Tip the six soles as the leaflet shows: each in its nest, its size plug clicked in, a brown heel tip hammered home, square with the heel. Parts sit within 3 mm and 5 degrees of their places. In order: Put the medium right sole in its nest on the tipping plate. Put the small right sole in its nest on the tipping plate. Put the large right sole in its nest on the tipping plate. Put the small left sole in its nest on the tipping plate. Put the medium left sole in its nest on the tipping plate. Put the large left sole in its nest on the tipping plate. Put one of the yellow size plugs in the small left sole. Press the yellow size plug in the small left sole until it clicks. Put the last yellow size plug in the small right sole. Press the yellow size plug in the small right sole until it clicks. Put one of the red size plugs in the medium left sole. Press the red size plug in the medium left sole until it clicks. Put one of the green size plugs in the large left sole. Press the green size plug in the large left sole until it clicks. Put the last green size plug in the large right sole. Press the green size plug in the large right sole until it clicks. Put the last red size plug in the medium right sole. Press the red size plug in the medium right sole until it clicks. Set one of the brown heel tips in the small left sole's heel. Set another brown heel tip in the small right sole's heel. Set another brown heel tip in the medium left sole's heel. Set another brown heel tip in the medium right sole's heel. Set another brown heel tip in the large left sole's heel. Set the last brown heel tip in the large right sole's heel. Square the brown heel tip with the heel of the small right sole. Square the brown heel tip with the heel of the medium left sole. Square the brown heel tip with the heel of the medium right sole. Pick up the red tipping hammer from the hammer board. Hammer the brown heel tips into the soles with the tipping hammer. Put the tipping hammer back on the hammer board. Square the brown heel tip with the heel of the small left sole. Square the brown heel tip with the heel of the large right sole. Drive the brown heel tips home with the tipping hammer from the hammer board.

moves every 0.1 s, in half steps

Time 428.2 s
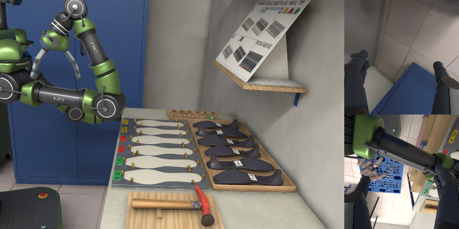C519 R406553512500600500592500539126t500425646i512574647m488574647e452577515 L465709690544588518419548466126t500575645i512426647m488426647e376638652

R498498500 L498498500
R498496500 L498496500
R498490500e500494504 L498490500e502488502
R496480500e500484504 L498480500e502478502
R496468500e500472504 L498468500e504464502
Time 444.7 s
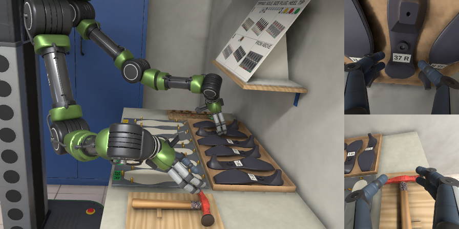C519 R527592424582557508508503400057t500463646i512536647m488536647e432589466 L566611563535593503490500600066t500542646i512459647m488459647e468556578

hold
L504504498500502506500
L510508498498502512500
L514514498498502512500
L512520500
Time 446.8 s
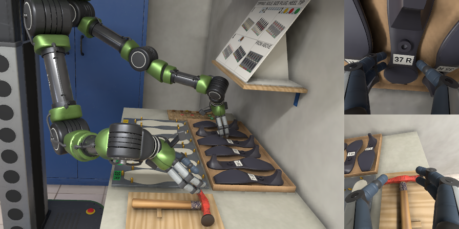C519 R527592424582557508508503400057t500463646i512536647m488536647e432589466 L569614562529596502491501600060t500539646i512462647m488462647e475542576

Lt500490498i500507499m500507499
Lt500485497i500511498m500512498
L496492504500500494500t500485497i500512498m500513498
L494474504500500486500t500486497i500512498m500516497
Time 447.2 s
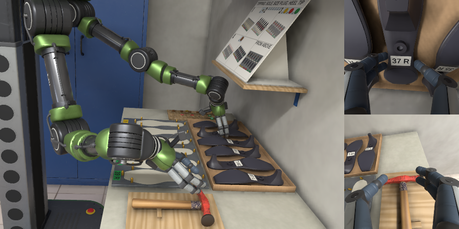C519 R527592424582557508508503400057t500463646i512536647m488536647e432589466 L569614562530595502491501600051t500533645i512466646m488464646e475543576

L488458504500500480500
L478448501499500478500
L466442499496500480500
L456436499494500480500
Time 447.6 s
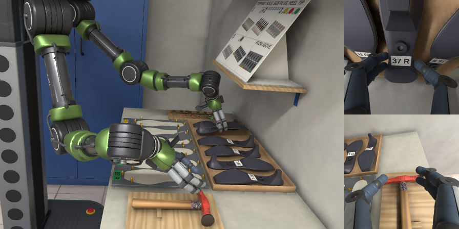C519 R527592424582557508508503400057t500463646i512536647m488536647e432589466 L566606562541591501492503600051t500533645i512467646m488464646e466559578

L450428499494500484500
L444424499494500486500
L428434496496500486500
L398454494496498482500
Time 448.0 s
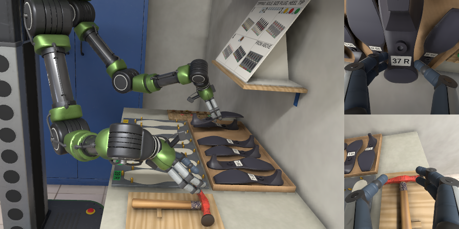C519 R527592424582557508508503400057t500463646i512536647m488536647e432589466 L559596562548588498492506599051t500533645i512467646m488464646e457569580

L382476491498498480500
L386488491498498482500
L414492494
L450496497500500494500
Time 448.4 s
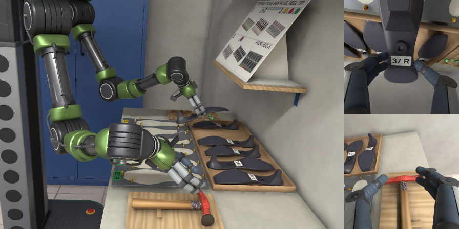C519 R527592424582557508508503400057t500463646i512536647m488536647e432589466 L541592560557582498492508599051t500533645i512467646m488464646e443581582

hold
hold
hold
hold
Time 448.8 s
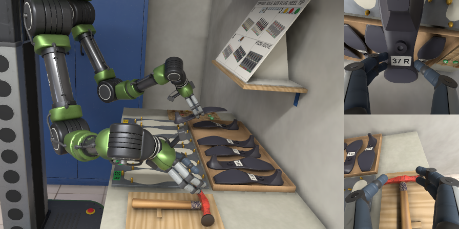C519 R527592424582557508508503400057t500463646i512536647m488536647e432589466 L539593560557582498492508599051t500533645i512467646m488464646e441583582

L494498500492494490500
L490498496484486480500
L486496492473480467500
L484492490465478459500
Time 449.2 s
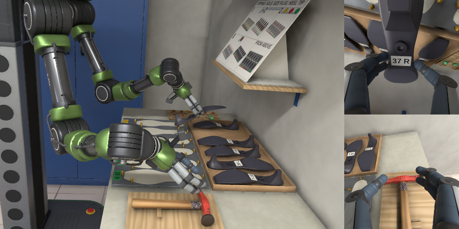C519 R527592424582557508508503400057t500463646i512536647m488536647e432589466 L539592559564577496488516598051t500533645i512467646m488464646e438585583

L484492490459478453500
L484492490455476453500
L482498486453472459500
L480502480449468469500
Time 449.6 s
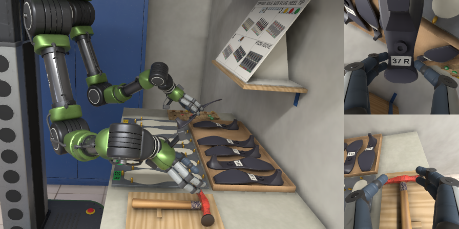C519 R527592424582557508508503400057t500463646i512536647m488536647e432589466 L537591556584554490481545587051t500533645i512467646m488464646e428590588

L477508473444464479500
L477510471440464485500
L477512471438466489500
L477510471438468491500
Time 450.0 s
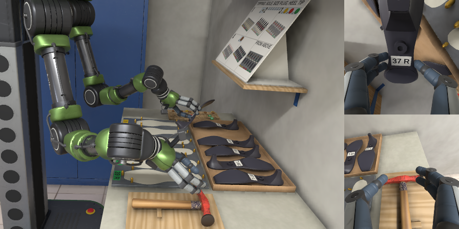C519 R527592424582557508508503400057t500463646i512536647m488536647e432589466 L533593551590543492471572563051t500533645i512467646m488464646e424592589

L475508471436468494500
L475504471436470498500
L475504469436472502500
L475502467436474504500
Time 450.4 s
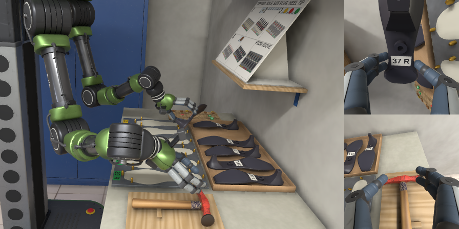C519 R527592424582557508508503400057t500463646i512536647m488536647e432589466 L530594546592539493464589529051t500533645i512467646m488464646e421593590

L475500469434478504500
L475500469432480502500
L475498469438480513500
L475494467443480525500
